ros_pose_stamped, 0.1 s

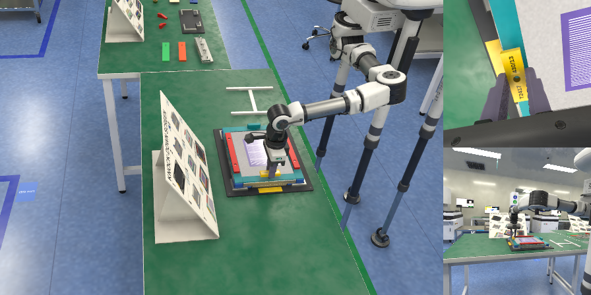R 644 346 869, 0 0 -100, -14 -99 0, 21. Base. Camera 1148 1335 1905, -24 -72 -65, -96 28 5
pose: {position: {x: 0.6442, y: 0.3461, z: 0.8691}, orientation: {x: -0.998, y: 0.068, z: 0.000, w: 0.000}}
gripper: {position: 0.0212}
base: {forward: 0.0000, left: 0.0000, turn_left: 0.000}

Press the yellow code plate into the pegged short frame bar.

pose: {position: {x: 0.6443, y: 0.3451, z: 0.8671}, orientation: {x: -0.998, y: 0.068, z: 0.000, w: 0.000}}
gripper: {position: 0.0088}
